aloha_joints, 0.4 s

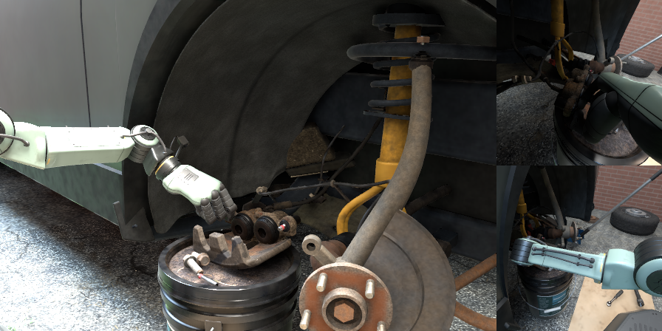R joints 1 20 64 -49 -63 108, 709 -155 414, 43 -11 -90, 4 -99 14, 0, tips 25 46 128, 25 67 130, 8 54 76, -13 51 67. Torso joints 322. Camera -7 -1012 833, 66 71 -25, 73 -68 1
[0.021, 0.343, 1.126, -0.852, -1.106, 1.885, 0.00, 0.025, 0.046, 0.128, 0.025, 0.067, 0.130, 0.008, 0.054, 0.076, -0.013, 0.051, 0.067, 0.322]

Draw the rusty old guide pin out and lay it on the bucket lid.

[-0.003, 0.355, 1.053, -0.932, -1.127, 1.937, 0.00, 0.025, 0.061, 0.119, 0.028, 0.052, 0.120, 0.008, 0.054, 0.076, -0.013, 0.050, 0.068, 0.322]
